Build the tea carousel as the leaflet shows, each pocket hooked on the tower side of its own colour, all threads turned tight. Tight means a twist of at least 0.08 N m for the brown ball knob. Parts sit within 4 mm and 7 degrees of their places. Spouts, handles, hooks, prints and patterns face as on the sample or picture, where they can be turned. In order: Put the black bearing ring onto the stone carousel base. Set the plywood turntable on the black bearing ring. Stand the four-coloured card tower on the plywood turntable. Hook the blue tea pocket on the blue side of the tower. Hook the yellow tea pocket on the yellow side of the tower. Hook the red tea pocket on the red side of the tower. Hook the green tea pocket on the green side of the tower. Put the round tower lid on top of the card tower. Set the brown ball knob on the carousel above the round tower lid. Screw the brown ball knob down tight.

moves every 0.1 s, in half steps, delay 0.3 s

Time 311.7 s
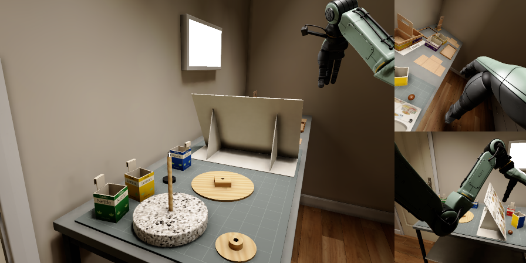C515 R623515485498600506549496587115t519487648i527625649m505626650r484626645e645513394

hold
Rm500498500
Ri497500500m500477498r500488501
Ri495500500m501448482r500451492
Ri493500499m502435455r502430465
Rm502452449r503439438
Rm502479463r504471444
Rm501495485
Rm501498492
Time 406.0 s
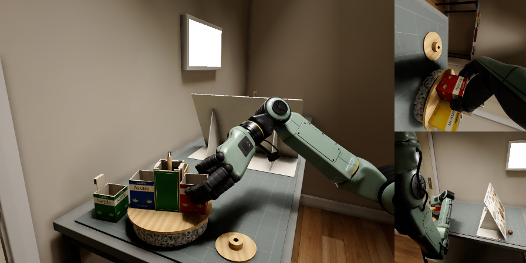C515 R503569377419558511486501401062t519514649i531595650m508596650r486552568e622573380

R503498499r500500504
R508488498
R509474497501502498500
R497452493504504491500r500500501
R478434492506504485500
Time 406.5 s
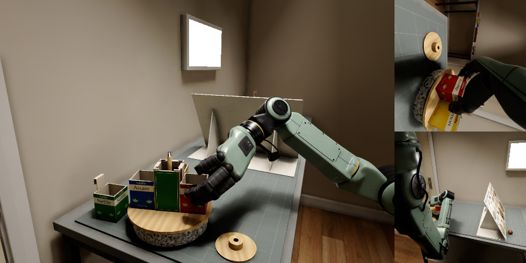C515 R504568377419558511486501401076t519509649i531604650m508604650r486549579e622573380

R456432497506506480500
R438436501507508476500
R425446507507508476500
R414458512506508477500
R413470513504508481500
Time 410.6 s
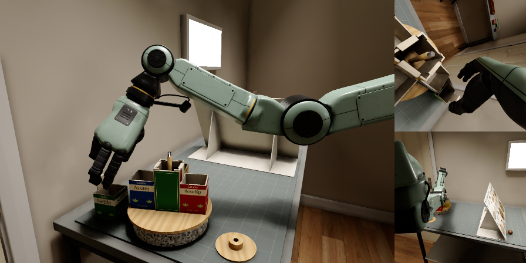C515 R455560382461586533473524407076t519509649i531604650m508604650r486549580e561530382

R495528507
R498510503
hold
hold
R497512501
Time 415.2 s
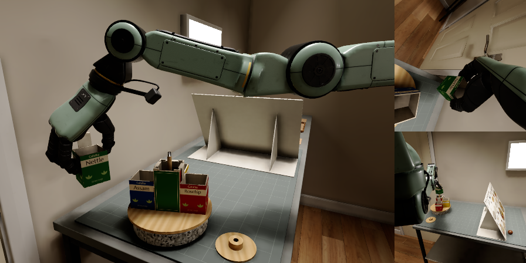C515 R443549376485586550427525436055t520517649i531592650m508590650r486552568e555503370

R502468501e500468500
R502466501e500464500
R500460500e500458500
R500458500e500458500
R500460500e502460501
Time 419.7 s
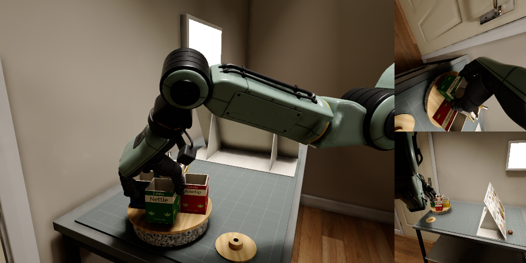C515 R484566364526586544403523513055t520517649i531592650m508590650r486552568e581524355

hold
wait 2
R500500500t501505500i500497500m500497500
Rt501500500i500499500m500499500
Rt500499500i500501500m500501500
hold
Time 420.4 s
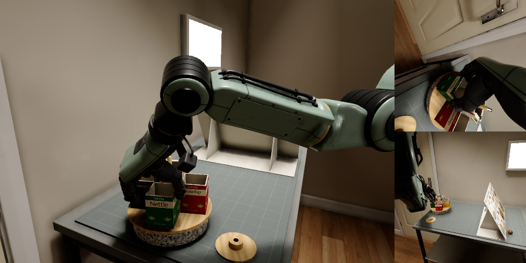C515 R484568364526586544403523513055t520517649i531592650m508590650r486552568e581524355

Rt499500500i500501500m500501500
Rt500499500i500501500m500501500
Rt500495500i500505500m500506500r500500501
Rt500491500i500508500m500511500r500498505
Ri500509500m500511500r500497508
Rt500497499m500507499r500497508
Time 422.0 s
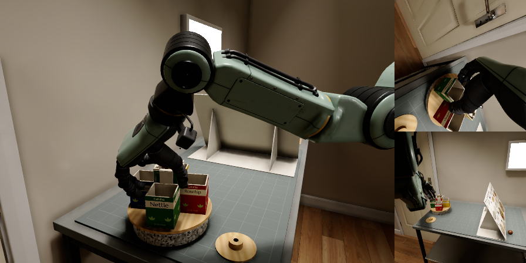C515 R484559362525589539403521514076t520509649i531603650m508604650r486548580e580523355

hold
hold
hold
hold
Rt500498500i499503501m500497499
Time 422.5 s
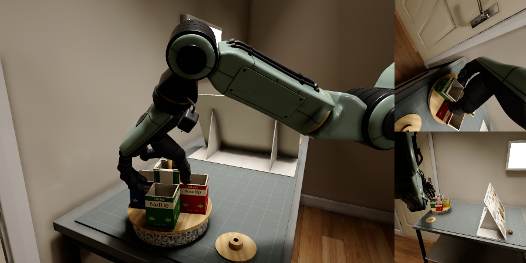C515 R485557361525591533403520516076t520509649i531603650m508604650r486548580e581524356

Rt500493501i496509502m498477491
Rt500485500i494516500m498457470
Rt500484499i492513499m500456452
Rt500486498i493512497m503473452
Ri495507498
Ri497504499m500498489
Rm500500496
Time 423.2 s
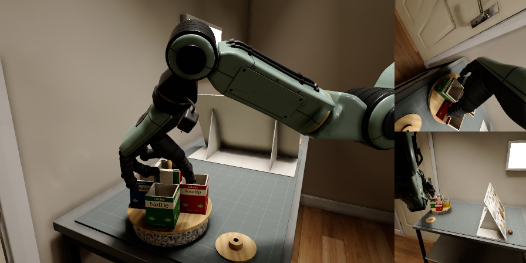C515 R485557361525591533403521516076t520495649i525618650m506562620r486548580e581524356

Rt500506501i499499500m500500498
R511498502t500509501i500496501
R521498505497500501500t500512501i500493502
R531486504491506503500t500511500i500490501
R535470502483512508500t500511500i500489501
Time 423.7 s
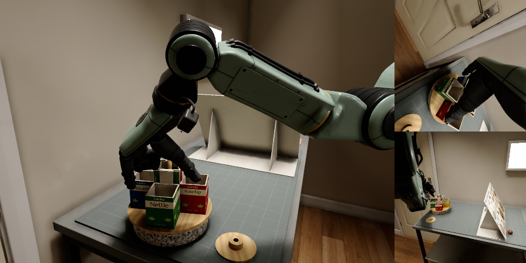C515 R485557361525591533403521516081t520488648i520625648m508553590r486548580e581524356

R539470500473516511500t500511500i500489500
R543476498470518511500t500511500i500490500
R552492499469518513500t500511500i500490500
R562508499469518513500t500511500i500490500
R569520499469516513500t500509500i500489500
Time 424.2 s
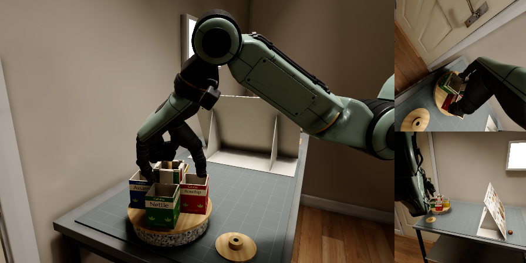C515 R493552361521596519404517520056t520506649i520610650m508553590r486548580e586530359

R572526498469514513500t500502500i500489500
R572528498468514515500t500502500i500495500
R567526498468514515500t500502500i500496500
R559526499470514516500i500496500m500500499r500500499
R553528500470512516500t500499500i500499500m499500500r501500500
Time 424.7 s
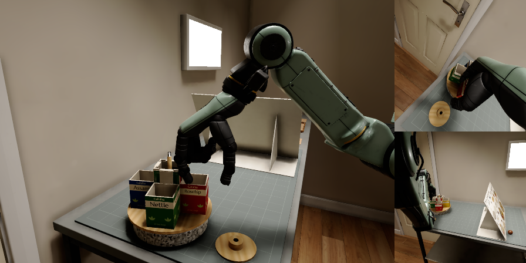C515 R509555359508599488406512531033t520521649i520594650m508553590r486548580e605545366

R545532505469512517500t500499500i500499500m500500501r501500500
R540536508470512518500t500501500m500500501
R533540513470510518500r499500500
R522542518472510520500r499500500
R510544524472510520500
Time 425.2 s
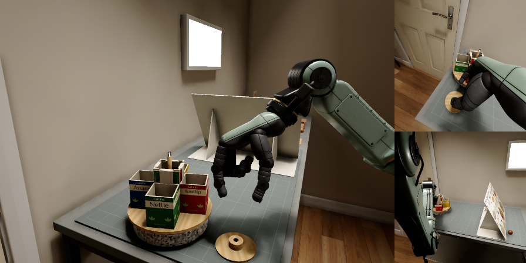C515 R525562358490591460409507540031t520521649i520590650m508552589r487548580e632556370

R502546528471510521500
R496542527476510520500
R492538522481508516500
R494528513489504509500
R498514503
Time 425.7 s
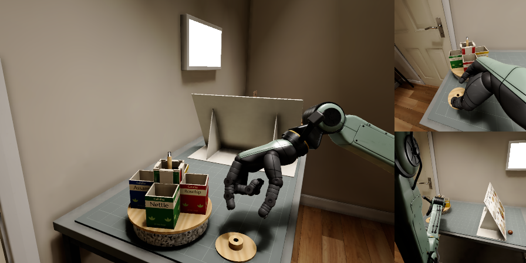C515 R529573362469573439412502547029t520523649i520590650m508552590r486548580e655559370

R498506499
R499502497500502500500
hold
hold
R498510496
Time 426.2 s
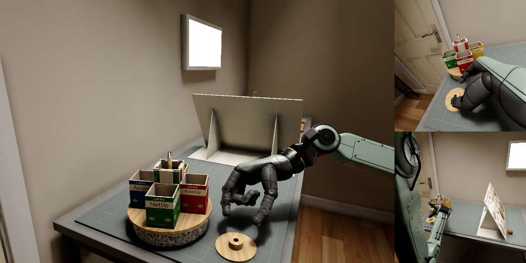C515 R527579365462564433413500550029t520523649i520590650m508552590r486548580e659559369

R494522491t500501500i500498500
R490534483t500505500i500494500
R488542479
R489538480t500505500i500494500
R492526487t499504500i500494500
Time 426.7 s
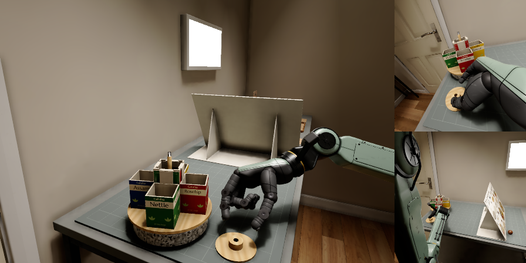C515 R526581364461564434414500551029t520523649i520589650m508552590r486548580e659559369

R496512495t499504500i500494500
R500504500t500504500i501494500
Rt500505500i500494500
Rt500505500i501494500
Rt500503499i500496499
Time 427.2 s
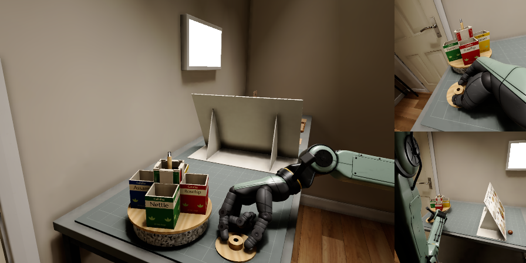C515 R524589359461564434414500551018t519529649i520580650m508552590r486548580e658559369

Rt501508498i502491497m500500497r500500498
Rt501514496i502486495m500499496r500500496
Rt501516496i502485495
R500498500t501516496i502485496m500500496r500500496
R500488500m500500496r500500497
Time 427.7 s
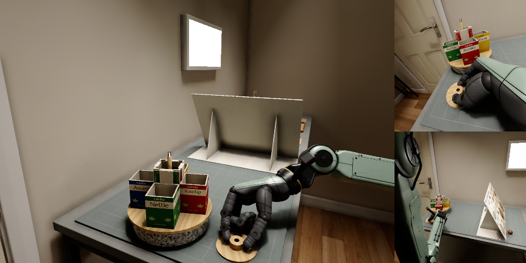C515 R524590360461564434414500551014t519531649i521576650m508553589r486548579e658559369

R500476500m500500496r500500497
R499454502i502484495m500500496r500501497
R497432505
R497418515500502500500t503515496m500500496r500501497
R499408526500504500500
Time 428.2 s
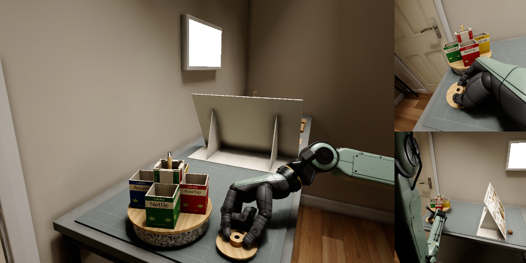C515 R524587360461564434414500551012t519533648i521576650m508552583r486548573e658559369

R501406534m500501497r500501497
R497408539500502500500
R487414544500504500500
R471418546500504500500m500501499r500502499
R450428541500504500500
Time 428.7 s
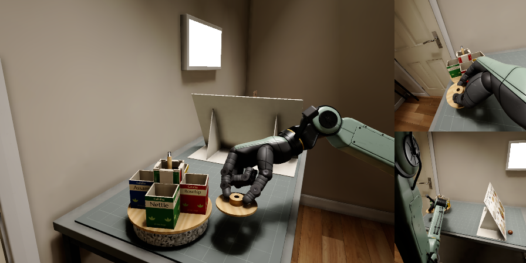C515 R524564365459564435415500553012t519533648i521576650m508552578r486550569e653559370

R430440535501506498500
R418452524501508498500
R410464514503508499500
R409480513502506501500
R415496514499506502500
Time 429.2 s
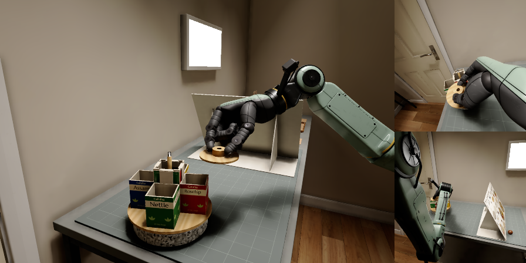C515 R513543377457564437418500557013t519533648i521576650m508554576r486552567e633556376

R437514515
R462526513499504502500
R484522506
R497512501
R501506498
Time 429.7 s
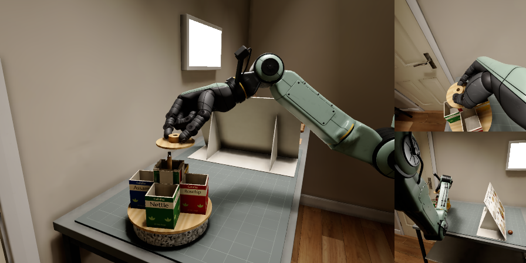C515 R490539381454564439420501560013t519533648i521576650m508554576r486552567e614549381

hold
hold
hold
R500506500
R501514498497500501500
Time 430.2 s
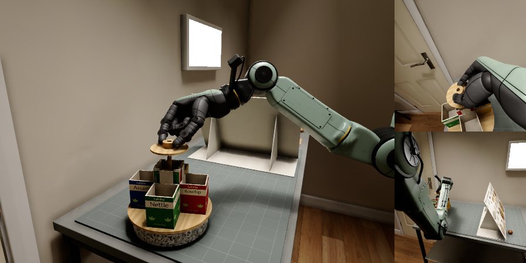C515 R488542381453564439421500562013t519533648i521576650m508554576r486552567e614549380

R501518498
R502518501
R500512500
R498506499
R501502498
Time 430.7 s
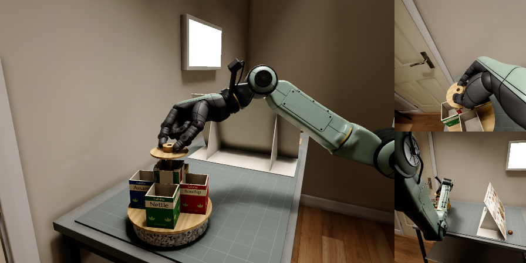C515 R488545381453563439421501562013t519533648i521576650m508554576r486552567e615550380

R503502499
R501502503
hold
R500502500
R501502498
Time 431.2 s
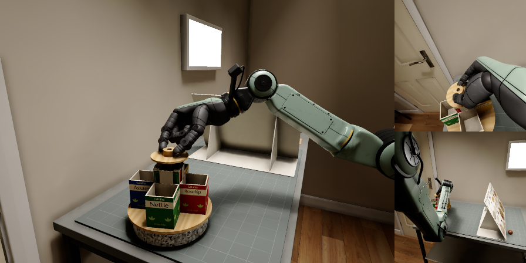C515 R488547381453563439421501562013t519533648i521576650m508554576r486552567e616550380

R501502498
hold
hold
R500510500501500498500
R500518500
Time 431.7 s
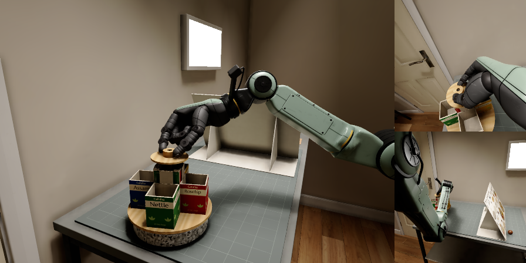C515 R488547381453563439421501562013t519533648i521576650m508554576r486552567e616550380

R500518500503500499500
R500512500
R500506500
hold
hold
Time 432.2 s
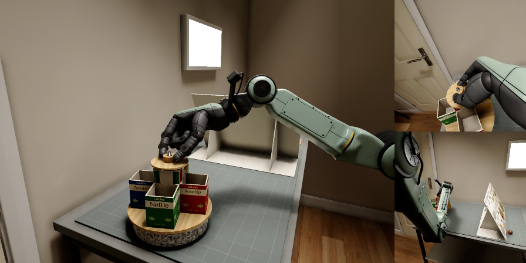C515 R488551381453564439421500562013t519533648i521576650m508554576r486552567e617550380

hold
Rt501508499i501492498
R500500500500498500500t499500500i500499500
Rt500499500i500501500
hold
R500500500500502500500t500500499i500501500
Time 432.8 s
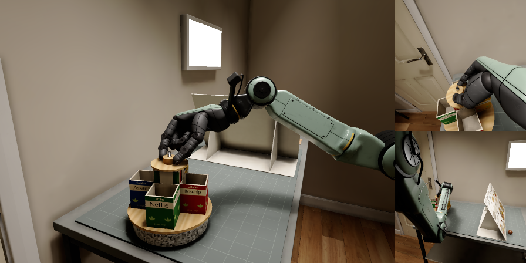C515 R488551381453564439421500561014t519532649i521576650m508554576r486552567e617551379

Rt500499500
Rt500495500i499505500m500500501r500500501
Rt501491500i499511499m500501504r500498505
Rt500490500i499511499m500499508r500499506
Rt500495500m500496507r500499506
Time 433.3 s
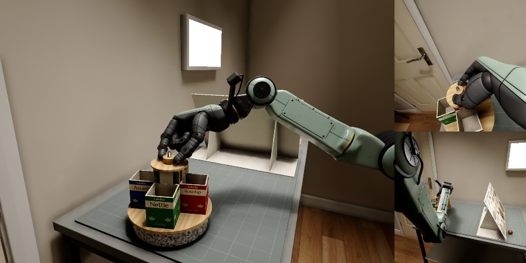C515 R488551381453564440421500562017t519530648i520578651m508554576r486552567e617551380

Rt500499500m500498508r500499506
R502498501t500501500m500500506r500498505
R503494502r500498505
R505488506
R506482509
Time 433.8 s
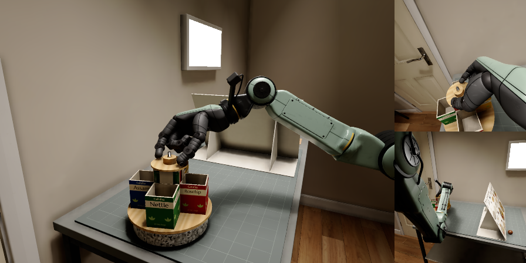C515 R488551381453564440421500562030t519521648i519590650m508551586r486550576e617551380

R506480509
R505486506
R502492504
hold
R500500500
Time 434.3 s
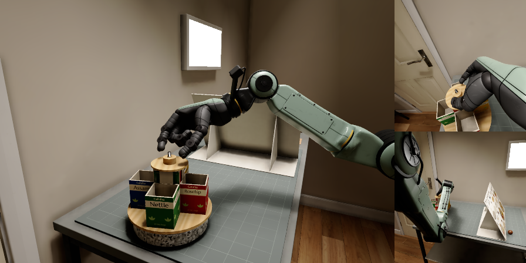C515 R489547383453564440421500562030t519522648i519590650m508552589r486548580e617550380

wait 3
Rt500495501i501507501m499500508
Rt500484502i503517502m498508530
Rt500474501i507528501m497537553
Rt501473499i507526499m500564551
Rt500480497i507514498m499558529
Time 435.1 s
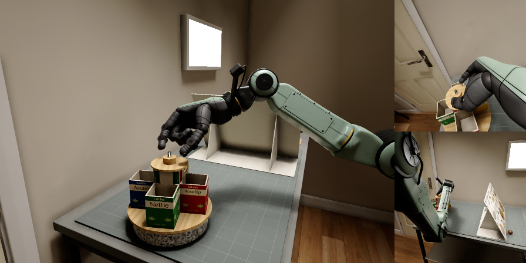C515 R489547383453564440421500562031t519521649i520591650m508552591r486548580e617550381

Ri505507498m503537508
Rm502518500
hold
hold
hold
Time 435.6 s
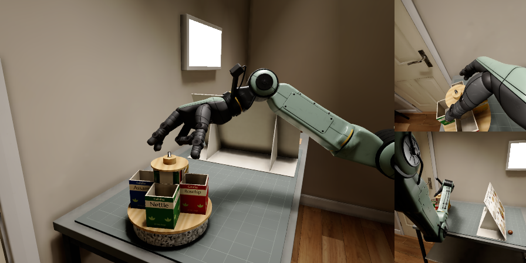C515 R489547383453564440421500562110t519489648i529619651m506617650r486548580e617550381

R509500508t500507501i501499499m500497499
R520500521t500511501i501495499m500493499
R530496540501500498500t500513501i500492500m500490500
R541490557502500497500t500512500i500493499m500490500
R544478574506498495500t500511500i500493499m500489500
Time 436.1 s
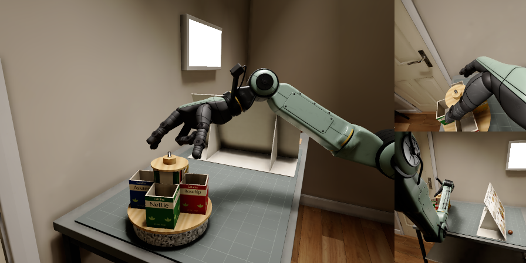C515 R490547384453564440421500562115t519489648i530621651m508625650r486548580e617550381

R542466584510498492500t500511500i500491500m500489500
R536456588512498489500t500511500i500490500m500489500
R534452589515498489500t500511500i500489500m500489500
R532450588516498487500t500510500i500489500m500489500
R532448588516498487500t500509500i500489500m500489500
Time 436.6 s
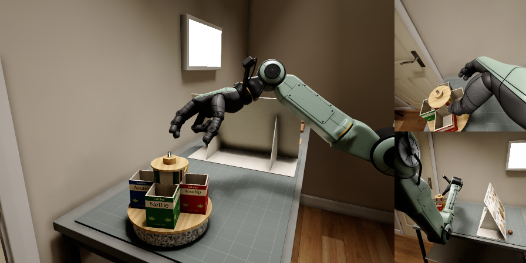C515 R501542401456569443421500561082t519508649i531608650m508609650r486548580e619550387

R532446588516498487500t500507500i500490500m500489500
R533448586515498489500t500501500i500498500m500498500r500500499
R533452586515498489500t500497500i500499500m501500500r501500500
R535454587515498489500t500501500i500498500m500498500
R538454587514500490500m500498500
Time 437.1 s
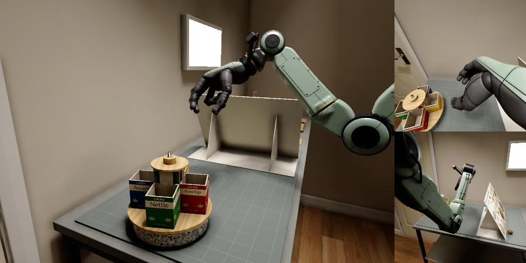C515 R510529426465581453420500560050t519523649i531591650m508592650r486548580e610542401

R538456587514500490500t501509499i500495499m500495499r499500498
R538460589512498489500t500502500i500499500m500498500r499500500
R541464589511498491500m500499500
R544472588513498492500
R549480587513498492500
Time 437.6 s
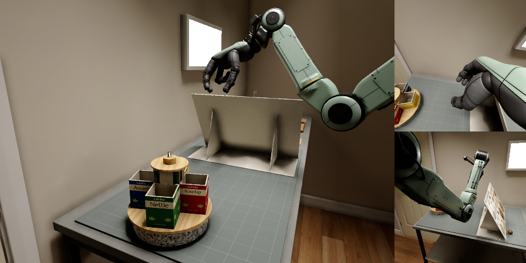C515 R521517451474590464419500559044t520525649i531588650m508589650r487548579e605531418

R556494585513498492500t500499500
R560512578513496492500
R567534565510496492500
R571550552510498492500
R572564537509498494500
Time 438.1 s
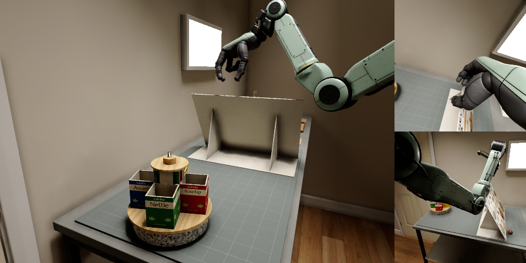C515 R534511476482595474418500557043t520525649i531588650m508588650r486548580e608521432

R568570528509496494500
R568574520509496494500
R570576519508498496500
R571578517508498496500
R570576514509498494500
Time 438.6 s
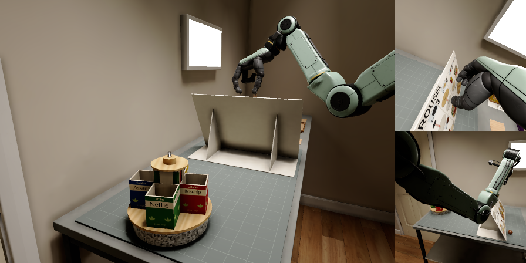C515 R554525490489598482416500554044t519525649i531588650m508588650r486548580e620528433

R571574513510498492500
R571574513510498492500
R570576514509498494500
R567576515509496494500
R560580512509498494500
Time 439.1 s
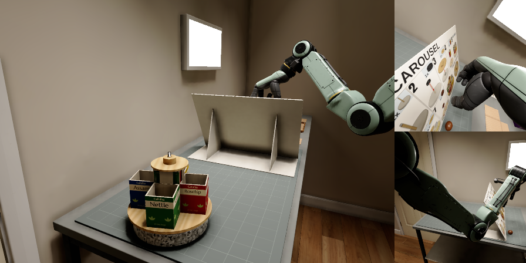C515 R574547496494599491415500552044t519525649i531588650m508588650r486548580e633540425

R548582508508500496500
R531574504505498496500
R515556503
R504534501
R500514500
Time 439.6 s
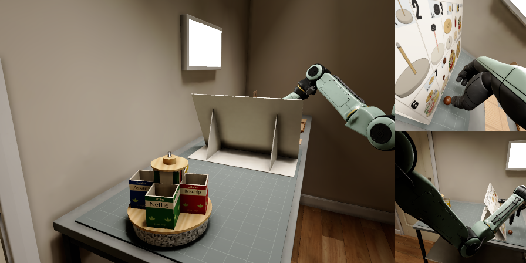C515 R591569500499600498414500551044t519525649i531588650m508588650r486548580e643547414

hold
hold
R500510500
R501524498t500502500i500497500m500499500
R501540498t500505500i500494500m500496500
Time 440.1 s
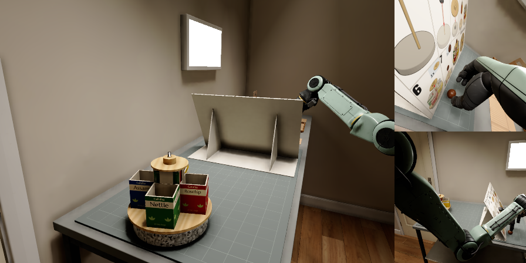C515 R593577500500600499413500550044t519525649i531588650m508588650r486548580e645549412

R503548499
R503542499t500505500i500494500m500496500
R500530500t500504500i500494500m500496500
R500514500503500499500t500504500i500494500m500496500
R499504497t500504500i500494500m500496500
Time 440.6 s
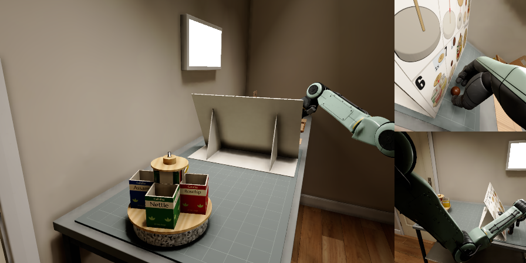C515 R594586500500600499413500550036t520528649i531583650m508585650r486548580e645550410

Rt500504500i500494500m500496500
R500500500t500505500i500494500m500496500
Rt499500500i500499499m500495500
Rt500503499i500497499m500499500
Rt501508498i499496499m500499499r500500498
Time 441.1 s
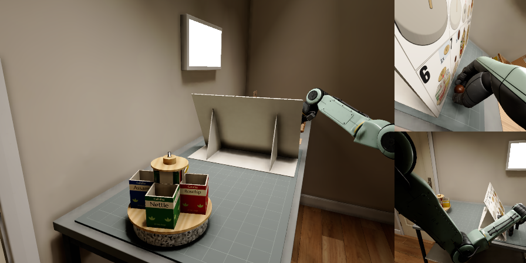C515 R594590500500600500413500550024t520533649i531575651m508579650r486548580e646551408

Rt501511497i499495498m500498498r500500496
R500498500t501508498i499496499
R500488500t501508498i499495498m500496499r500500496
R498472499r500500497
R489450498500498500500t501508498r500500497
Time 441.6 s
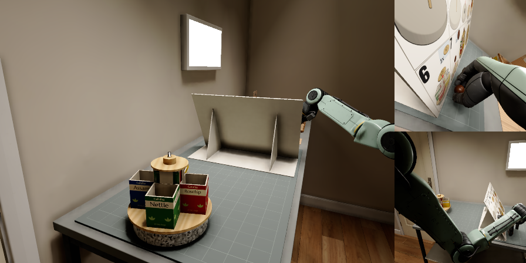C515 R594590500500600500413500550022t520534649i531573650m508578650r486548578e646551408

R480430498500492500500t501509498r500501497
R463418497500486500500r500501497
R448414494497482501500t501510498i499494499r500501497
R438414491497480501500t501511497m500495498r500501497
R434418491500478500500
